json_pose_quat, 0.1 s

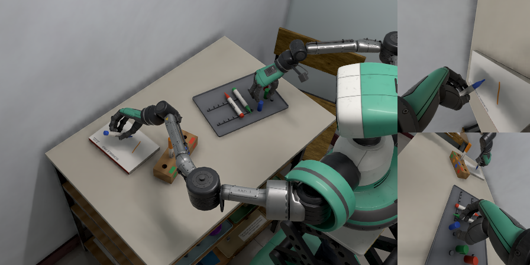R 492 -147 77, 1 2 -100, 49 87 2, 28, tips 15 25 124, 24 68 126, 6 69 125, -10 40 66, -21 39 59. L 731 337 77, 16 70 -70, -98 22 0, 10, tips 15 -34 124, 22 -58 126, 4 -59 125, -13 -60 120, -28 -55 109. Base. Camera -145 918 1486, 39 -44 -80, -72 -69 3
{"right": {"position": [0.492, -0.147, 0.077], "rotation": [0.002, 0.251, 0.968, 0.009], "gripper": 0.028, "thumb": [0.015, 0.025, 0.124], "index": [0.024, 0.068, 0.126], "middle": [0.006, 0.069, 0.125], "ring": [-0.010, 0.040, 0.066], "little": [-0.021, 0.039, 0.059]}, "left": {"position": [0.731, 0.337, 0.077], "rotation": [0.302, -0.575, 0.721, 0.242], "gripper": 0.010, "thumb": [0.015, -0.034, 0.124], "index": [0.022, -0.058, 0.126], "middle": [0.004, -0.059, 0.125], "ring": [-0.013, -0.060, 0.120], "little": [-0.028, -0.055, 0.109]}, "base": [0.000, 0.000, 0.000]}

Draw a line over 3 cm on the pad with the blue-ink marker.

{"right": {"position": [0.493, -0.144, 0.069], "rotation": [0.002, 0.226, 0.974, 0.009], "little": [-0.022, 0.040, 0.060]}, "left": {"position": [0.733, 0.340, 0.062], "gripper": 0.000, "thumb": [0.016, -0.053, 0.117], "index": [0.020, -0.045, 0.121], "middle": [0.004, -0.052, 0.122]}}
